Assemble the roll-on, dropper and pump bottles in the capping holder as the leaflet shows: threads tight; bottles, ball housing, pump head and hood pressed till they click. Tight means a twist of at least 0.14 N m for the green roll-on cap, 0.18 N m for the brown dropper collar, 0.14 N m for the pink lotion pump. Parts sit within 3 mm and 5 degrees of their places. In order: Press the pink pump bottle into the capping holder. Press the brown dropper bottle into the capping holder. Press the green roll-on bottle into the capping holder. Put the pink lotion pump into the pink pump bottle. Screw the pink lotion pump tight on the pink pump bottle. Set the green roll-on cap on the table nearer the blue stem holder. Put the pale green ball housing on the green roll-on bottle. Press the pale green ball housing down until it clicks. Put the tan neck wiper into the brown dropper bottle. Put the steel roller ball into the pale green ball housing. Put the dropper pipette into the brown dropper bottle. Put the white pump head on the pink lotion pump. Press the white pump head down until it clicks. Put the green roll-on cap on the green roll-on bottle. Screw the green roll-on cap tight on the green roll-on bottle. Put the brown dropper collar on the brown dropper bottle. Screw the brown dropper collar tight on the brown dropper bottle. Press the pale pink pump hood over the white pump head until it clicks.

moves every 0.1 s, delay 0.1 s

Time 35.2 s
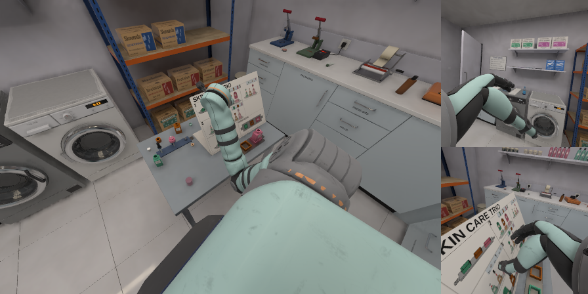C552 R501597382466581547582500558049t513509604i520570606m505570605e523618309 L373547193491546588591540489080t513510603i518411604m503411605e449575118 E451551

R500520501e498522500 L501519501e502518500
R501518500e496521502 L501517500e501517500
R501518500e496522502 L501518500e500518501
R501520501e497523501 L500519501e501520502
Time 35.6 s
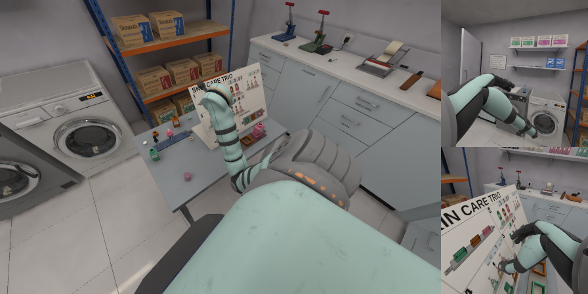C552 R503597380466581547582500558049t513509604i520570606m505570605e525619307 L375547192491546588591540489080t513510603i518411604m503411605e453574116 E451551

R501519501e497522501 L501518501e501519502
R501517500e496521502 L501517500e502518502
R501514500e493520504 L502513500e500516501
R501507500e492514505 L502506500e500511500
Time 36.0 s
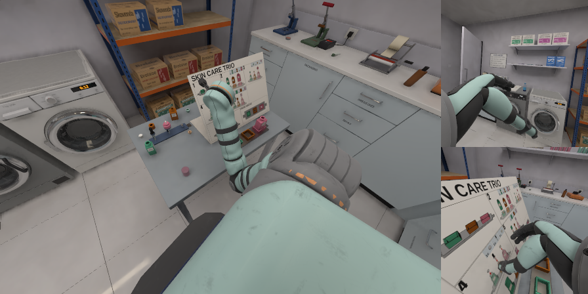C553 R506596378466581547582501558049t513509604i520570606m505570605e526619305 L377546189491546588591540489080t513510603i518411604m503411605e456573115 E451551

Re495505503
hold
hold
hold
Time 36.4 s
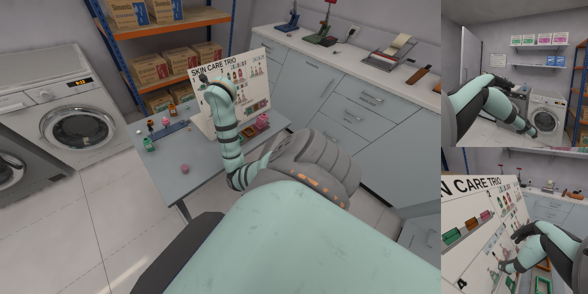C553 R507594377466581548582501558049t513509604i520570606m505570605e525619305 L379544189491546588591540489080t513510603i518411604m503411605e456572114 E451551

hold
R494496495500501500500
R485493489501502500500
R476497481501503500500
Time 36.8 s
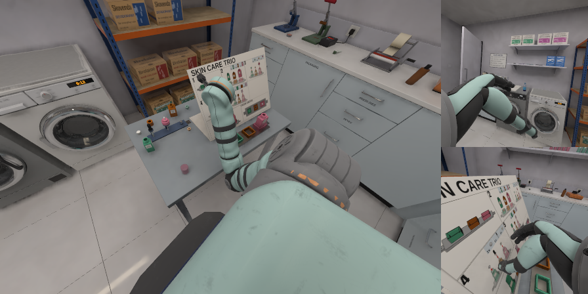C553 R505593375466581548582500557049t513509604i520570606m505570605e523619305 L378544189491546588591540489080t513510603i518411604m503411605e456573114 E451551

R469502475500503500500
R464505472500504501500e482501479
R461508472500504501500e487500483
R459510477500504500500e488499490
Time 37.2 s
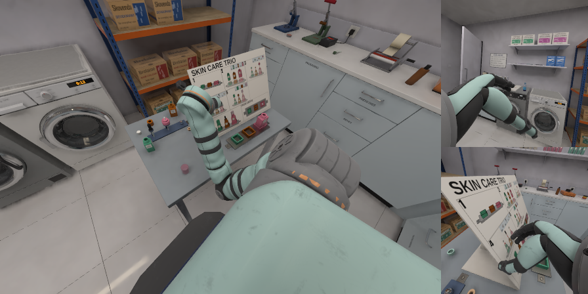C553 R491594364469580551585500552049t513509604i520570606m505570605e515619298 L378544189491546588591540489080t513510603i518411604m503411605e457573114 E451551

R456511485500505500500e487496497
R456513500501505501500e486492508
R458513515501504501500e484489516
R464512529500504501500e480486518
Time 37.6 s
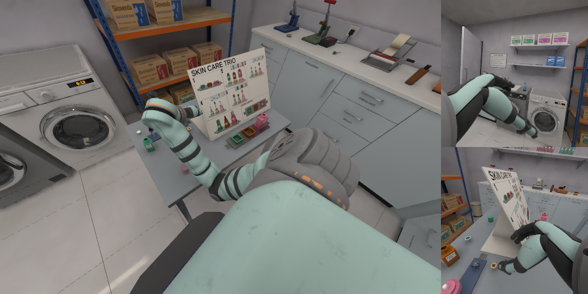C553 R472600361473579555589499546049t513509604i520570606m505570605e509617297 L379544189491546588591540489080t513510603i518411604m503411605e457572114 E451551

R470510538500504501500e478483518
R474509542500504501500e479481518
R476509542501504501500e481479521
R481510537501503501500
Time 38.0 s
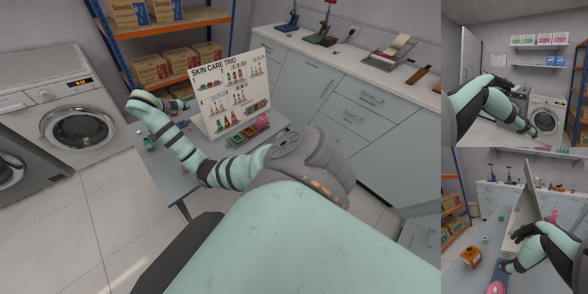C553 R458604376477579557592499539049t513509604i520570606m505570605e499610304 L379544189491546588591540489080t513510603i518411604m503411605e457572114 E451551

R485510531501503502500
R490510522
R495510514
R499506508500500501500
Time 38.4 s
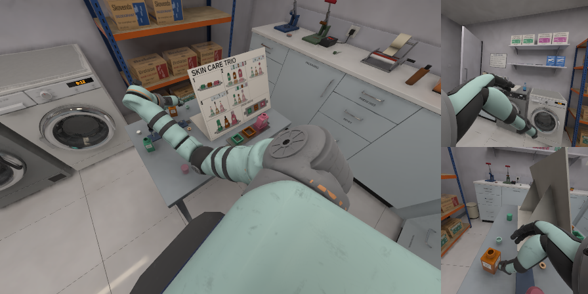C553 R451609388478578558594499535049t513509604i520570606m505570605e495602312 L379544189491546588591540489080t513510603i518411604m503411605e457572114 E451551

R501501503
hold
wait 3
R502499500
R503499500
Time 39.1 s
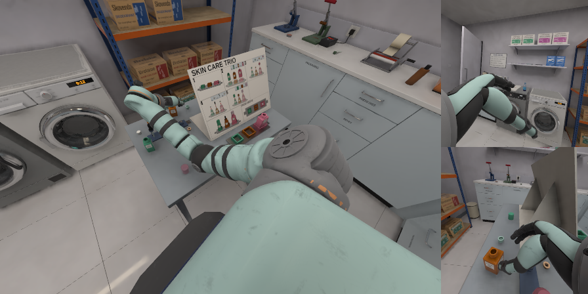C553 R451611389478578558594500535049t513509604i520570606m505570605e495601314 L379544189491546588591540489080t513510603i518411604m503411605e457573114 E451551

hold
hold
hold
R499505504
R497511509
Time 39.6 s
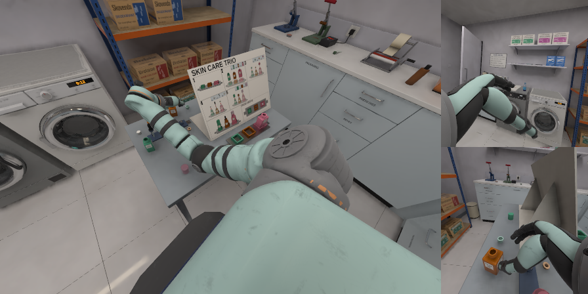C553 R451611389478578558594500535049t513509604i520570606m505570605e495602314 L379544189491546588591540489080t513510603i518411604m503411605e457573114 E451551

R496514511 L502498500
R496515512t500503500i500498500m500497500
R497514511i500499500m500499500
R498512510t500508500i500497500m500496500
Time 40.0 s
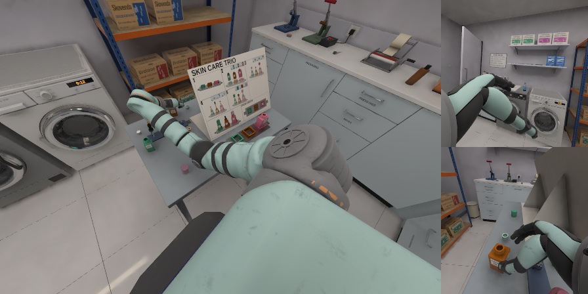C553 R449616393478578558594500535049t513509604i520570606m505570605e495599317 L379544189491546588591540489080t513510603i518411604m503411605e457572114 E451551

R498510509t500501500i500500499m500499500
R499507506t500506499i500497499m500496499
R500503503t500499500i500498500m500499500
hold
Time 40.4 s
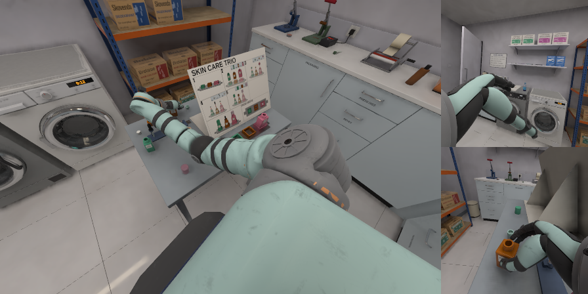C553 R447622397478578558594500535042t513513604i520568605m505567605e494597319 L379544188491546588591540489080t513510603i518411604m503411605e457573114 E451551

hold
Rt500502500i500498500m500497500
Rt500505500i500495500m500495500
Rm500495500
Rt500504500i500495500m500495500
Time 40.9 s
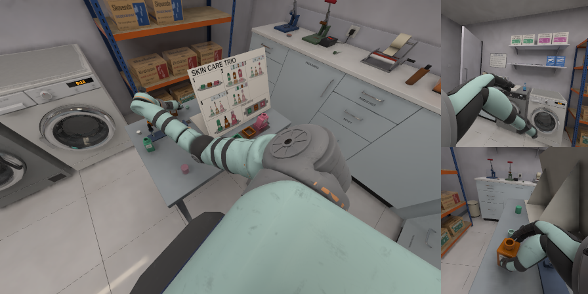C553 R447622397478578558594500535037t513515604i520565605m505564605e494597319 L379544188491546588591540489080t513510603i518411604m503411605e457573114 E451551

Rt500499500i500495500m500499500
Rt500505499i500498499m500497499
Rt501512498i499496499m500495498
Rt501518496i499494498m500493497
Rm500493498
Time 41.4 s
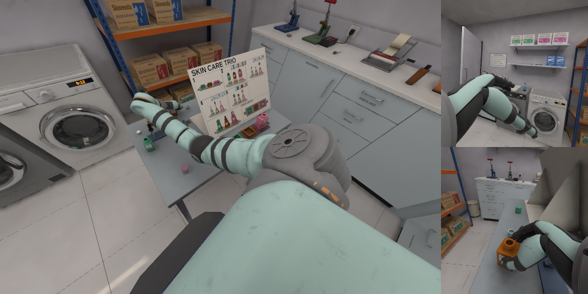C553 R447622397478578558594500535032t513516604i520561605m505561605e494597319 L379544189491546588591540489080t513510603i518411604m503411605e457573114 E451551

Ri500492499m500492498
hold
hold
R501496500 L502496500
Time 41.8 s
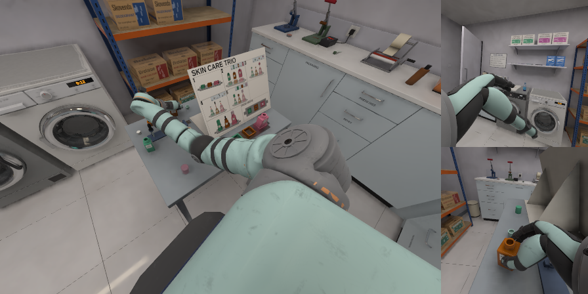C553 R447622397478578558594500535031t513518604i520561605m506561605e494597319 L379544188491546588591540489080t513510603i518411604m503411605e457573114 E451551

R501490500e496491495 L502491500e500492499
R502483500e492480490 L503484499e501484498
R502476499e492472488 L503477499e501477497
R502472499e492470489 L503472499e498473496
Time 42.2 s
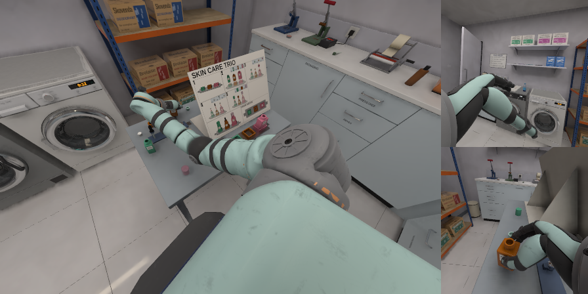C553 R447621398478578558594500535031t513518604i520561605m506561605e492596318 L378543189491546588591540489080t513510603i518411604m503411605e456572114 E451551

R502473500e493471492 L502472499e498474496
R501477500e495473495 L501476501e498477497
R501481500e497474496 L500480501e499480498
R501482500e498474496 L501481501e501480498
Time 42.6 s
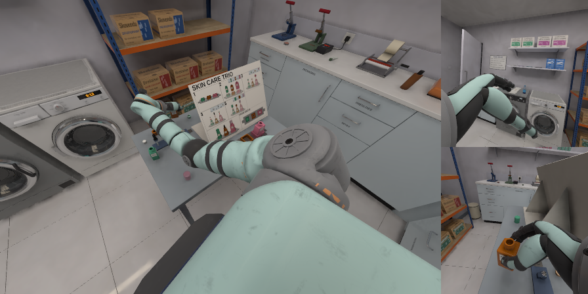C552 R444620400478578558593500536031t513518604i520561605m506561605e486593317 L376542191491546588591540489080t513510603i518411604m503411605e453571115 E451551

R501480500e498473497 L502480501e501479498
R502479500t502516496e497474497 L502479500e500479499
R502480500e497474497 L502479500e499479499
R501483500e498474497 L501481500e500481499
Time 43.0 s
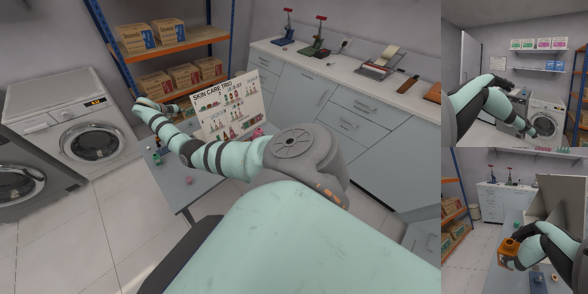C552 R442621402478578558594500535031t513518604i520561605m506561605e483591317 L374544193491546588591540489080t513510603i518411604m503411605e451571116 E451551

R501488500e498476498 L501487501e502485500
Re498487498
L502498500
hold
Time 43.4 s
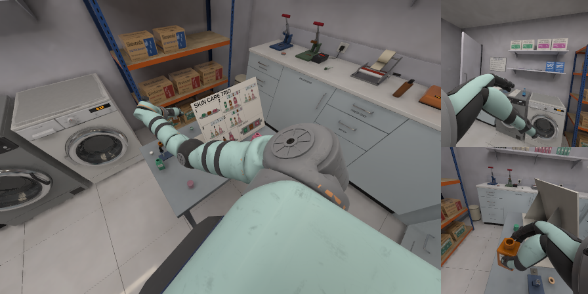C551 R441624403478578559593500535031t513518604i520561605m506561605e481590317 L372546194491546588591540489080t513510603i518411604m503411605e450573117 E451551

hold
hold
R506498493
R511500485500499500500e509522486
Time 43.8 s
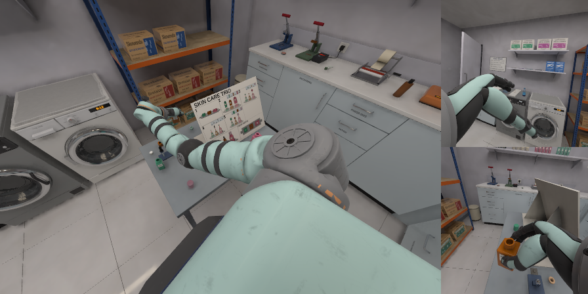C551 R441624403478578558593500535031t513518604i520561605m506561605e481590316 L373546194491546588591540489080t513510603i518411604m503411605e450572116 E451551

R515502478e516529482
R518503471500498500500e521533477
R523504464500497500500e527537473
R526505458500497500500e533536472
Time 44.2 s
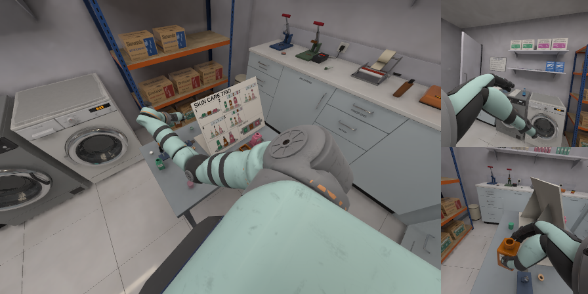C551 R446626393477578558593500537030t513518604i520561605m506561605e488602308 L373546194491546588591540489080t513510603i518411604m503411605e450572116 E451551

R527506456500497500500e537533473
R528506456500496499500t503515497i498492498e539528476
R528506457499496499500e541525478
R529506458499497500500e543520481
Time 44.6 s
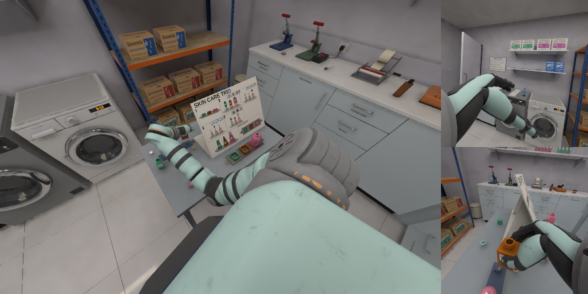C551 R457628375473578557590500543031t513518604i520561605m506561605e504617296 L373546194491546588591540489080t513510603i518411604m503411605e450572117 E451551

R534507462500497500500e547517484 L501498501
R540508469500496499500e549514482
R546509479499496499500e550510483
R550508490499497500500t500516496m499493498e552506487
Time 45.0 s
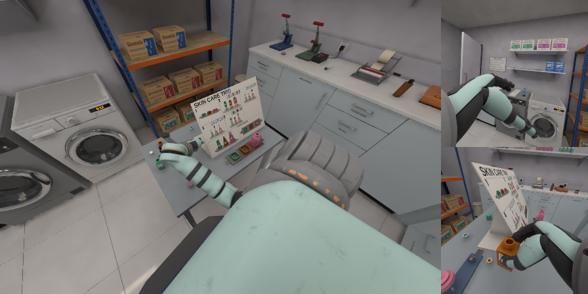C551 R472631358470578555588500548031t515517604i519561605m506560605e524625288 L372546194491546588591540489080t513510603i518411604m503411605e450572117 E451551

R551507503500497500500e553501495
R551506512500496499500e554496502
R550506517500496499500
R549506520500497500500e545491497
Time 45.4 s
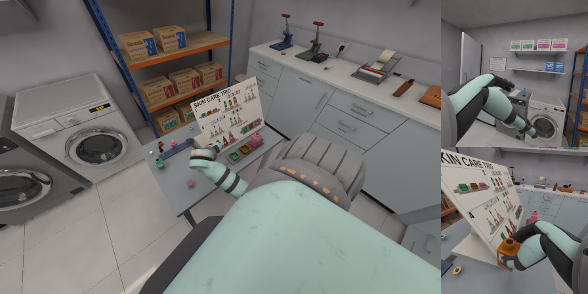C551 R493635357467578553584500554030t514518604i519561605m505560605e548625286 L372546194491546588591540489080t513510603i518411604m503411605e450572117 E451551

R548505520500497500500e537490489
R549504519500497499500e540486493
R549505519500497499500
R547506519500496500500
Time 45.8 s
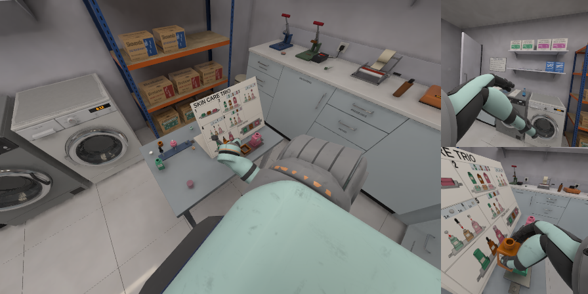C551 R514638365464578551582500558030t514518604i519561605m505561605e567620284 L372546194491546588591540489080t513510603i518411604m503411605e450572117 E451551

R542506518500497500500e540477504
R535506515e531480504
R524508510500499500500t500516496i500492498
R513508506
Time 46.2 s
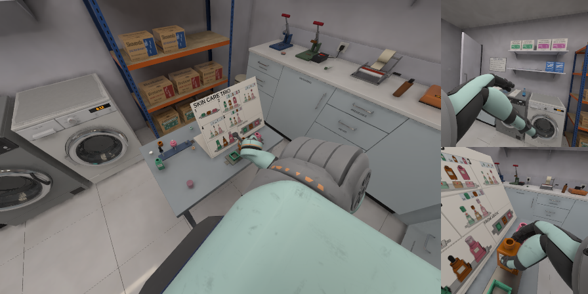C551 R532641373462578549579500561030t514518604i519561605m505561605e583611286 L372546194491546588591540489080t513510603i518411604m503411605e449572117 E451551

R505505503
R501501501
hold
hold
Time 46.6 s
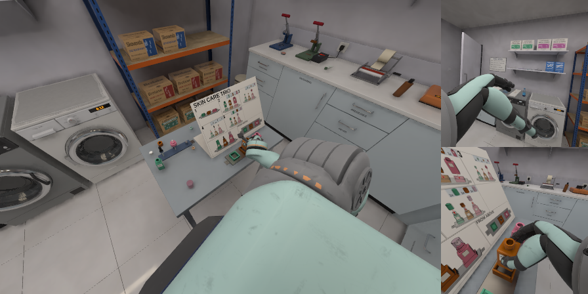C551 R536643374461578549578500562031t513517604i520561605m505561605e586608286 L372546194491546588591540489080t513510603i518411604m503411605e449572117 E451551

hold
hold
R498499501
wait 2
R499499501
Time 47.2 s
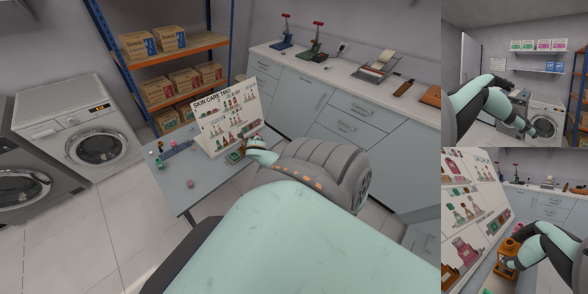C551 R536643374461578549578500562031t513517604i520561605m505561605e586609286 L372546194491546588591540489080t513510603i518411604m503411605e449572117 E451551

hold
hold
R499503501
R499506501501500499500
R499507501
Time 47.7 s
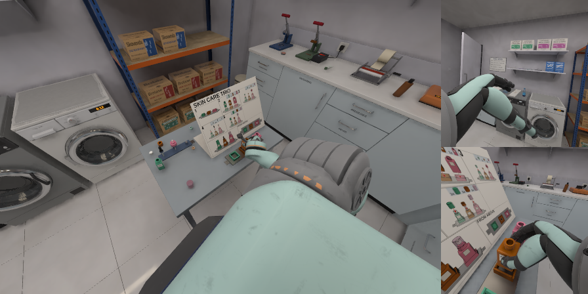C551 R536644374462578549578500562031t513517604i520561605m505561605e586609286 L372546194491546588591540489080t513510603i518411604m503411605e449572117 E451551

R499506501
R499506501
R500507500
R500506500
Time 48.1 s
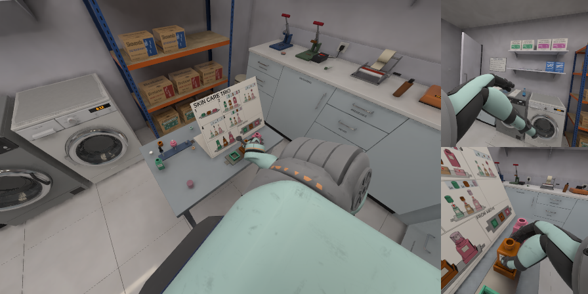C551 R535648375462578550578499562031t513517604i520561605m505561605e585610285 L372546194491546588591540489080t513510603i518411604m503411605e449572117 E451551

R500505501
hold
hold
hold
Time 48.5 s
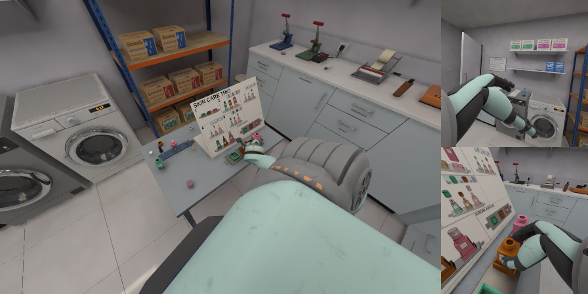C551 R536650374462578550578499562031t513517604i520561605m505561605e585610285 L372546194491546588591540489080t513510603i518411604m503411605e449572117 E451551

R499500501t501527491i499487497m500487495
R499501501t504540482i498480494m500480492
R500503501t505543479i498478493m499479491
R500505500t505543478i498477492m499478490
R500509501e501499503
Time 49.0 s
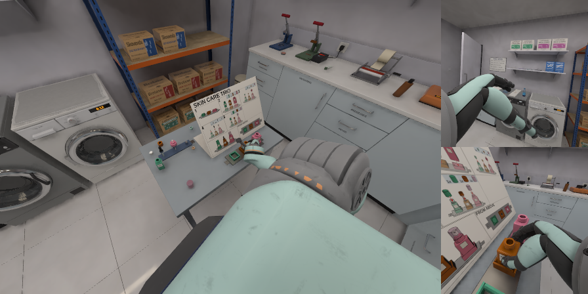C551 R535650375462578550578499562029t513518604i520560605m506561605e584610285 L372546194491546588591540489080t513510603i518411604m503411605e449572117 E451551

R500513501m499477490
R500516502
R499519503
hold
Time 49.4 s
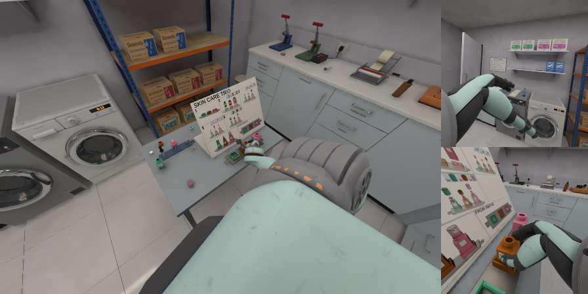C551 R536651375462577551578498562029t515519604i523561605m506561605e585610287 L372546194491546588591540489080t513510603i518411604m503411605e449572118 E451551

R499517503t502542478
hold
hold
R499511504
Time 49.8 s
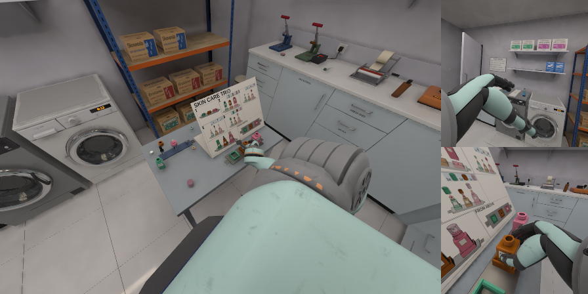C551 R536652376462577551578497562029t517520604i524561605m505561605e585610288 L372546195491546588591540489080t513510603i518411604m503411605e449572119 E451551

R499505504
R499501503497500500500
R499498503
R499497502
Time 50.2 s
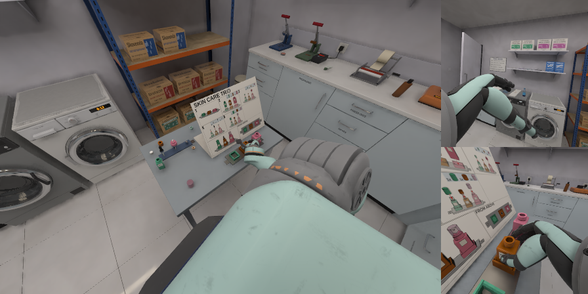C551 R536651375462578550578498563029t515519604i523561605m504561605e585610286 L372546195491546588591540489080t513510603i518411604m503411605e449572118 E451551

R500497502
R500497502
hold
hold
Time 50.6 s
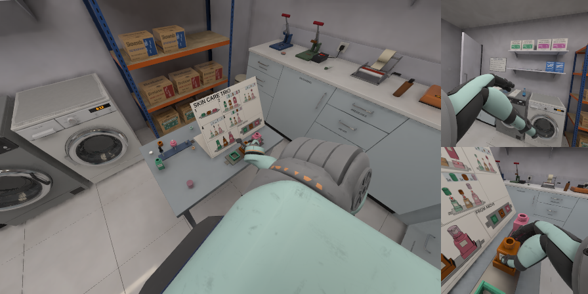C551 R535651374462578549578499562029t513519604i522561605m503561605e585610285 L372546194490546588591540489080t513510603i518411604m503411605e449572117 E451551

Rt504534486i496483495m501482493
Rt501512497i499494499m501494498
Rt500499500i501500500m500501500
Rt500499500i501501500
R499498501t500499500i501502500m499502500
Rt501499500i500503500m499502500
Rt501495499i500506500m500506500
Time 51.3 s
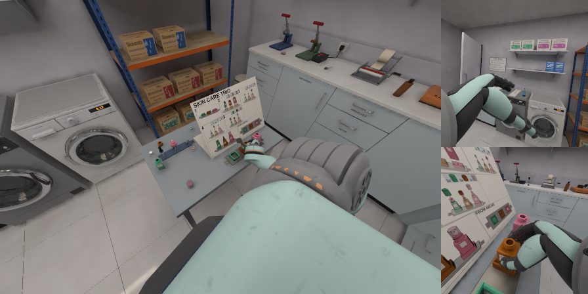C551 R535650374462578549578499563035t513515604i522562605m503562606e585610285 L372546194490546588591540489080t513510603i518411604m503411605e449572117 E451551

Rt500493500i499507500m501507500
Rt500495500i498505500m502504500
Rt499499500i498501500
hold
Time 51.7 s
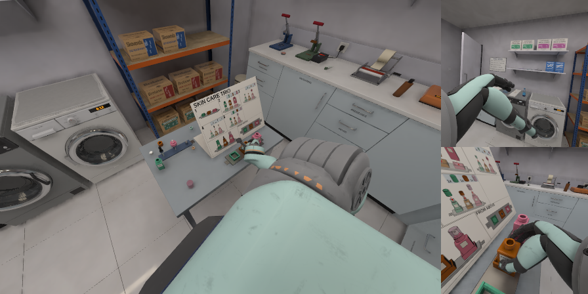C551 R535650374462578549578499563046t513510604i521569605m504569606e585610285 L372546194491546588591540489080t513510603i518411604m503411605e449572117 E451551

hold
R500489501e503497502
R498479500e503497502
R488477495500499500500e498501501
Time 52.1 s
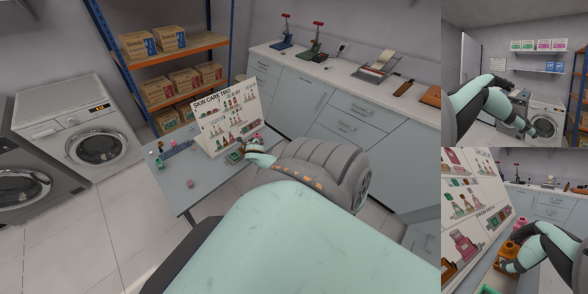C551 R535647374462578549578499563045t513510604i520568605m505568606e585610285 L372546194491546588591540489080t513510603i518411604m503411605e449572117 E451551

R477480490500496500500
R467486486499490499500
R460493484499485500500e497502506
R459497483500483500500e501499509
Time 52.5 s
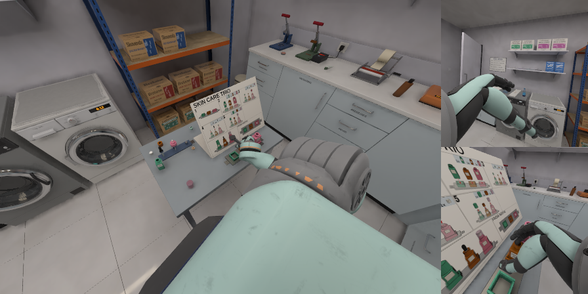C551 R524640369458579544571499570045t513510604i520568605m505569606e583611286 L372546194490546588591540489080t513510603i518411604m503411605e449572117 E451551

R461499484500482500500e501498512
R461500485499482500500e499498515
R460500487499482500500e496499518
R459499489499482500500e493499521
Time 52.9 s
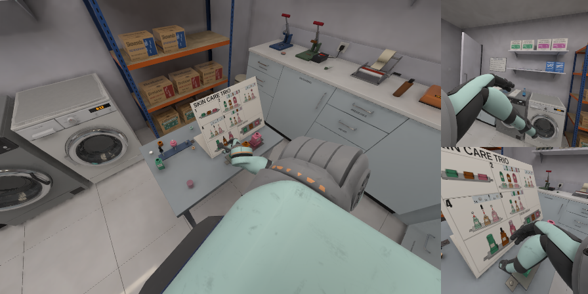C551 R509640362449579534553499585045t513510604i520568605m505568606e583611291 L372546194491546588591540489080t513510603i518411604m503411605e449572117 E451551

R459500490499482500500e491500523
R458500492499482499500e489500526
R458499494499482499500
R458499497499481500500
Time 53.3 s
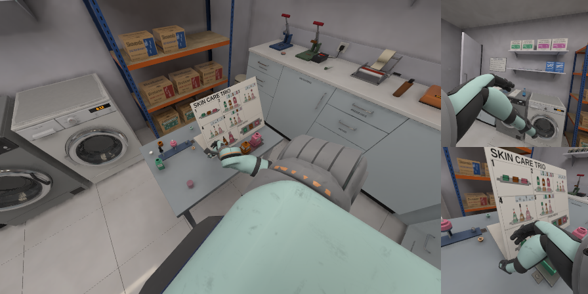C551 R488640356442580516526499597045t513510604i520568605m505568606e578611300 L372546194490546588591540489080t513510603i518411604m503411605e450572117 E451551

R457500498499481500500
R457499499499482500500
R457498500500482500500e477494534
R457498501500482500500
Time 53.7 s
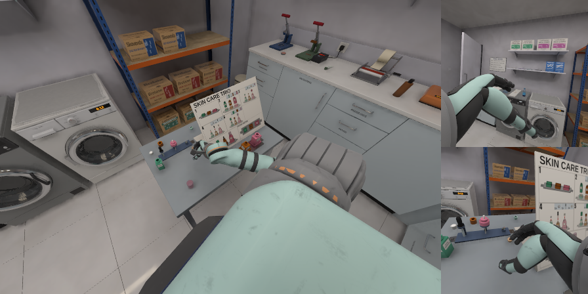C551 R469640354441580500499499600045t513510604i520568605m505568606e569611313 L372546194490546588591540489080t513510603i518411604m503411605e450572117 E451551

R456499501499482500500
R456499501499482499500
R457499501500483499500
R461498500500485500500
